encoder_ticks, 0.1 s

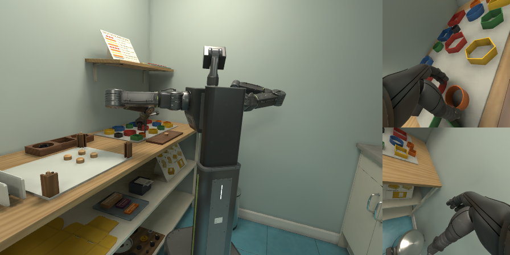R joints 145 84 -124 138 79 -78 54, 406 -287 226, 0 0 -100, 100 0 0, 81, tips 13 -10 103, 18 89 104, 3 90 105, -11 90 102, -24 88 86. L joints 92 86 -108 134 41 -68 81, 427 342 58, 1 0 -100, -93 -36 -1, 62, tips 12 -2 104, 20 -77 106, 5 -77 105, -8 -33 56, -18 -33 50. Torso joints 727. Base. Camera -1004 483 406, 92 -33 -22, -32 -95 6
3698,3005,634,3613,2947,1164,2664,81,13,-10,103,18,89,104,3,90,105,-11,90,102,-24,88,86,3096,3024,815,3567,2514,1271,2974,62,12,-2,104,20,-77,106,5,-77,105,-8,-33,56,-18,-33,50,727,0,0,2048

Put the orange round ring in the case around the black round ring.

3698,3005,634,3613,2947,1164,2664,81,13,-10,103,18,89,104,3,90,105,-11,90,102,-24,88,86,3088,3019,810,3564,2502,1277,2983,62,12,-2,104,20,-77,106,5,-77,105,-8,-33,56,-18,-33,50,727,0,0,2048
